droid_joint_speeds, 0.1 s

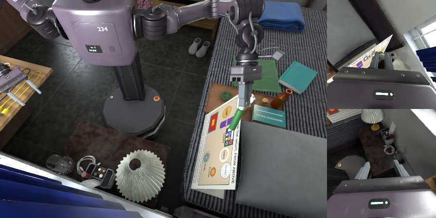R joints 72 131 -80 138 -42 35 -124, 307 -324 355, 40 58 -71, 82 -57 0, 70. L joints 92 121 -65 117 -69 8 -48, 392 545 490, 72 6 -69, 46 -79 41, 16. Torso joints 508. Base. Camera 717 295 973, -51 -3 -86, -4 100 -1

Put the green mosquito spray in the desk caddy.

[0.00, 0.00, 0.00, 0.00, 0.00, 0.00, 0.00, 0.37, -0.01, -0.36, 0.01, 0.33, 0.04, 0.17, 0.11, 0.92, -0.001, 0.000, 0.000, 0.00]
